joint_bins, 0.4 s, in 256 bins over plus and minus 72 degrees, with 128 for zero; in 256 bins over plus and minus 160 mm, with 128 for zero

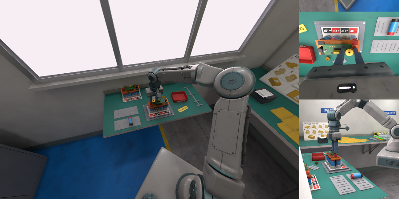R joints -12 48 59 94 -45 64 32, 405 417 125, -1 1 -100, -78 62 1, 31. Torso joints 486. Base. Head 32 50. Camera -11 191 693, 55 34 -76, 53 -85 0

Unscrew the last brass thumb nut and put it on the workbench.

119 120 111 128 142 120 203 72 129 128 128 128 128 128
